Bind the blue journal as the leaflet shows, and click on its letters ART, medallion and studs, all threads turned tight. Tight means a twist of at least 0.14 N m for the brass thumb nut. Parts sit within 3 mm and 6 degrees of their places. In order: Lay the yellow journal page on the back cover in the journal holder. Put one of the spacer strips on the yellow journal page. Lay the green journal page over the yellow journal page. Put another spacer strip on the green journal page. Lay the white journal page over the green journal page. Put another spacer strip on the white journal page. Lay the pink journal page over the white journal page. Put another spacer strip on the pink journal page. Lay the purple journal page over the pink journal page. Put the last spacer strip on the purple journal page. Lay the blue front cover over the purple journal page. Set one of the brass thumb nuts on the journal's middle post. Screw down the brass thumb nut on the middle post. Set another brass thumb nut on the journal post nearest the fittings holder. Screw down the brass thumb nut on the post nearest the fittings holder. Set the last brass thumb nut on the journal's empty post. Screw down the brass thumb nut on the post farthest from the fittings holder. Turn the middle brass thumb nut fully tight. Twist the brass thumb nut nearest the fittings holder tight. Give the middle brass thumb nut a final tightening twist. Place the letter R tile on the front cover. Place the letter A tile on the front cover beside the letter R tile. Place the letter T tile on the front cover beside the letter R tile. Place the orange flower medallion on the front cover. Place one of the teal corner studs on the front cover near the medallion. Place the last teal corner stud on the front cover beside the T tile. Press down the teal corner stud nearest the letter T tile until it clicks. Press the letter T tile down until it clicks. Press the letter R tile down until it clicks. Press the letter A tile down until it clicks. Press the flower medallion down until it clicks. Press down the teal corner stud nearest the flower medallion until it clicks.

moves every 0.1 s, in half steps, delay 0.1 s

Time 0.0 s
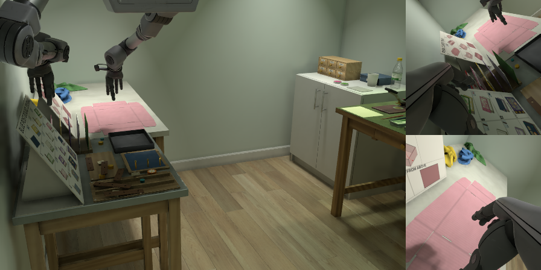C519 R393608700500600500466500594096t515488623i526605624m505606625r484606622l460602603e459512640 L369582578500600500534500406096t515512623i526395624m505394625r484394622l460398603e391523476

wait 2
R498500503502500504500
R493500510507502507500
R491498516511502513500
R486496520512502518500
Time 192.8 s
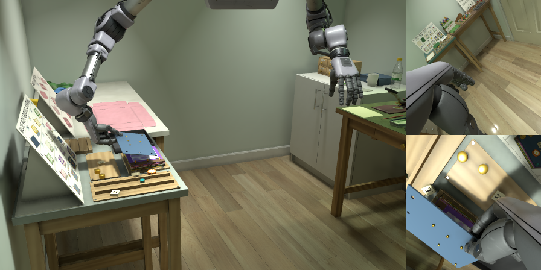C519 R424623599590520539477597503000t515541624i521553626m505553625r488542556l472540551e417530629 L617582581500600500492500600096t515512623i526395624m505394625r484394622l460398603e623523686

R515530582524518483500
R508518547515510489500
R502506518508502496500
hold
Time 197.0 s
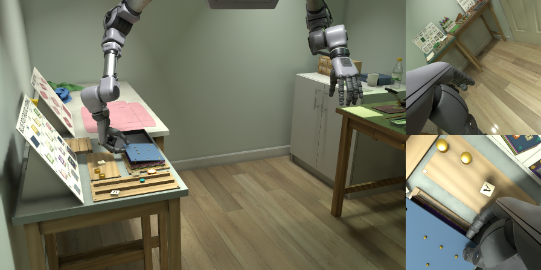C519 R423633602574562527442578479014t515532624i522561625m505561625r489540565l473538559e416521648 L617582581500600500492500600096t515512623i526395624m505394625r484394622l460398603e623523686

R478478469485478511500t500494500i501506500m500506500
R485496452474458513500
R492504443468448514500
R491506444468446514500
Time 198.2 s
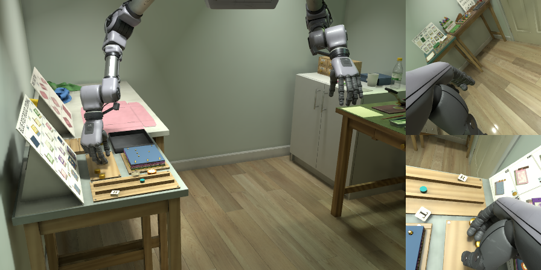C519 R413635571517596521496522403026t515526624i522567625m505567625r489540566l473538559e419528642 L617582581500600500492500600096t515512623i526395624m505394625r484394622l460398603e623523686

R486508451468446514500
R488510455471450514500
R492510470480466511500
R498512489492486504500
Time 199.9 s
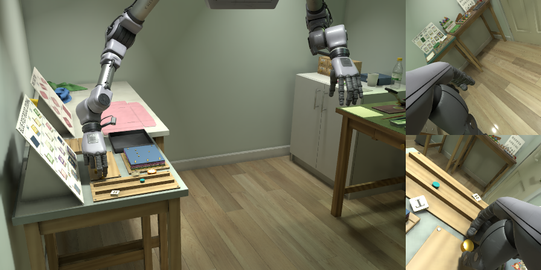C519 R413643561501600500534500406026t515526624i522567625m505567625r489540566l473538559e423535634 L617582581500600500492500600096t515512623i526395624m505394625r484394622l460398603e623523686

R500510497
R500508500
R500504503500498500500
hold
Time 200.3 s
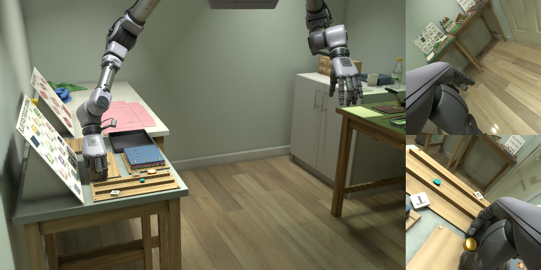C519 R413644560501600500535499406026t515526624i522567625m505567625r489540566l473538559e424536633 L617582581500600500492500600096t515512623i526395624m505394625r484394622l460398603e623523686

hold
Rt500501500i500499500m500499500
Rt500504500i500496500m500495500
Ri500496500
Rt500504500i500495500m500495500
Rt500503500i500495500m500495500
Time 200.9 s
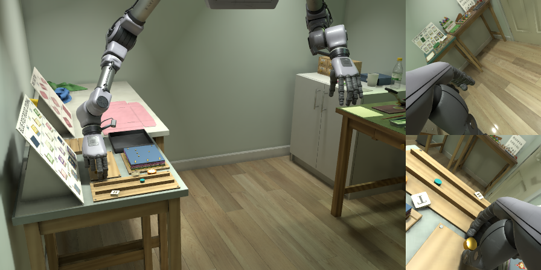C519 R413644560501600500535499406018t515530624i522563625m505562625r489540566l473538559e424536633 L617582581500600500492500600096t515512623i526395624m505394625r484394622l460398603e623523686

Rt500503500i500495500m500495500
Rt501500500i500499500m500499500
Rt501506499i500499499m500499499r500500499
Rt501511497i500497498m500497498r500500497l500500497
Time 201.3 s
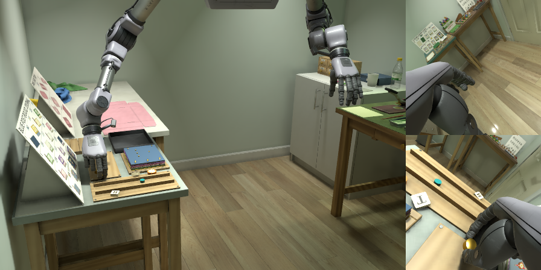C519 R413644560501600500535499406016t515530624i522561625m505560626r489540566l473538559e424536633 L617582581500600500492500600096t515512623i526395624m505394625r484394622l460398603e623523686

Ri500496498
Ri499494498m500495498r500500497
Rr500500497l500500498
Rl500500498
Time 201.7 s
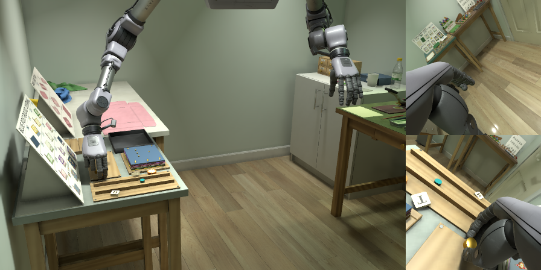C519 R413644560501600500535499406014t515532624i522562625m505560625r489540562l473538556e424536633 L617582581500600500492500600096t515512623i526395624m505394625r484394622l460398603e623523686

Rr500500497l500500498
hold
Rr500501497l500501498
R500496500
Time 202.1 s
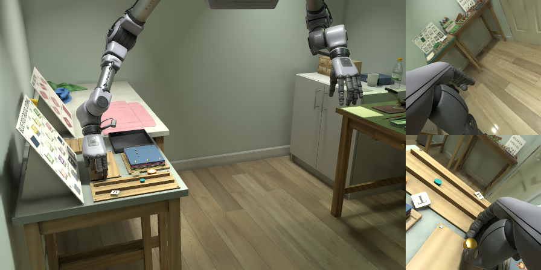C519 R413644560501600500535499406014t515532624i522561625m505560625r489540559l473538554e424536633 L617582581500600500492500600096t515512623i526395624m505394625r484394622l460398603e623523686

R500492500
R500488500i500495499r500501498l500501498
R500486500
R500484500
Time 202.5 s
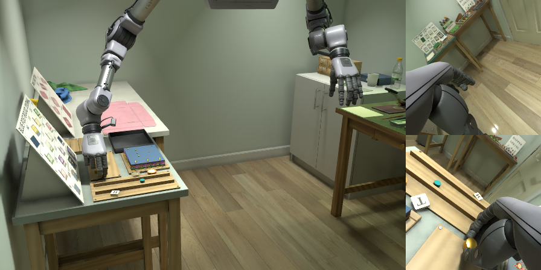C519 R413642560501600500535499406014t515532624i522561625m505560625r488542556l472539552e422534634 L617582581500600500492500600096t515512623i526395624m505394625r484394622l460398603e623523686

R503482500498496499500
R515482506500474500500
R528482512500448500500
R536482515500436500500
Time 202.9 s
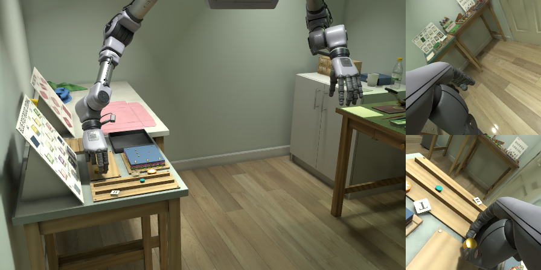C519 R417638562501600500553499415014t515532624i522561625m505560625r488542556l472540551e419531634 L617582581500600500492500600096t515512623i526395624m505394625r484394622l460398603e623523686

R537482517500434500500
R537484517500434500500
R536486515501434498500
R537488517501434498500
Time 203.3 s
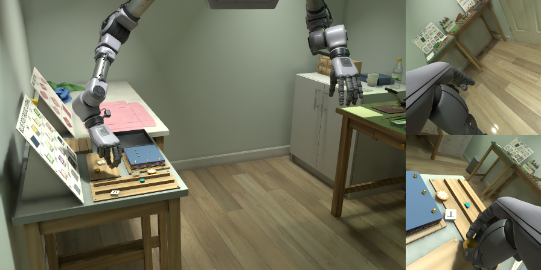C519 R424635566500600500587500450014t515532624i522561625m505560625r488542556l472540551e418531631 L617582581500600500492500600096t515512623i526395624m505394625r484394622l460398603e623523686

R539490518501432498500
R536492518500434500500
R537492517500434500500
R539492518500432500500
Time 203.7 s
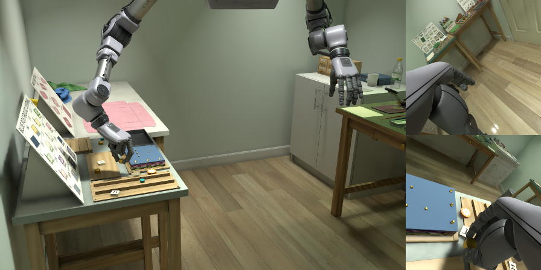C519 R432633570500600499600500498014t515532624i522561625m505560625r488542556l472540551e421535629 L617582581500600500492500600096t515512623i526395624m505394625r484394622l460398603e623523686

R538492515500432500500
R537494517502434501500
R539494518502434501500
R537496517502434501500
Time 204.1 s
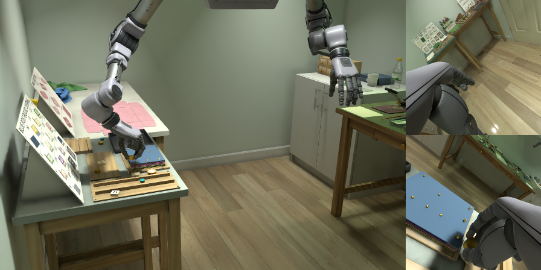C519 R441631573500600499589500546014t515532624i522561625m505560625r488542556l472540551e430543627 L617582581500600500492500600096t515512623i526395624m505394625r484394622l460398603e623523686

R537498517502432501500
R540498516502434501500
R539500518502434501500
R539502518500432500500
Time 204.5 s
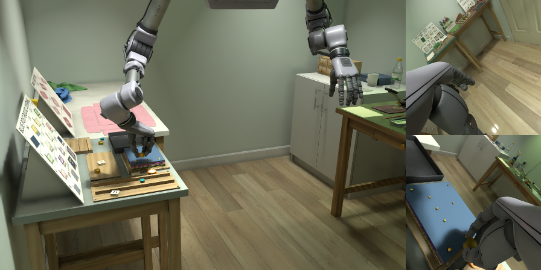C519 R447631577500600500561500579014t515532624i522561625m505560625r488542556l472540551e446552627 L617582581500600500492500600096t515512623i526395624m505394625r484394622l460398603e623523686

R537504514500438500500
R525508510500460503500
R511512505500482503500
R502508501
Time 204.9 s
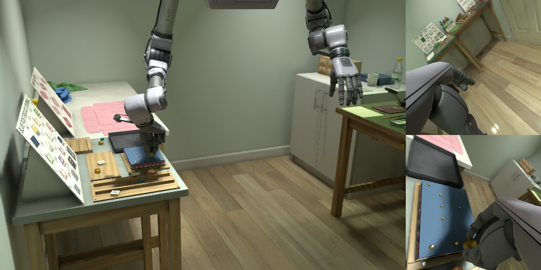C519 R454632579500600500527500596014t515532624i522561625m505560625r488542556l472540551e460556628 L617581581500600500492500600096t515512623i526395624m505394625r484394622l460398603e623523686

hold
R503500500500500500500
hold
R500500500t500511497i500494498m500495498r500501500l500501500
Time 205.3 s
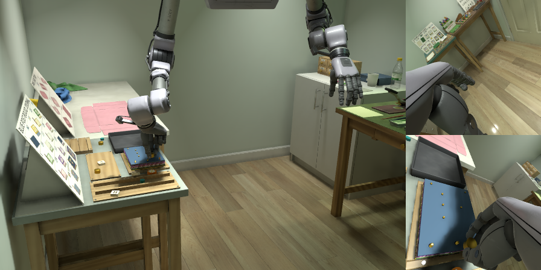C519 R454633579500600500527500596014t515532624i522561625m505560625r488542556l472540551e461556628 L617582581500600500492500600096t515512623i526395624m505394625r484394622l460398603e623523686

R493502503502496501500t500513496i499493498m500494497
R488504504502492501500
R484508506500488503500
R481508506500488503500t502513496
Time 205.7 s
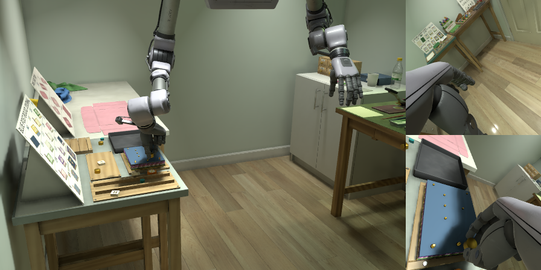C519 R452633580499600500523500597013t514532624i522561625m505560625r488543556l472541551e461556627 L617582581500600500492500600096t515512623i526395624m505394625r484394622l460398603e623523686

R488508506500492500500
R494506501500496500500
R497508500
R500508500
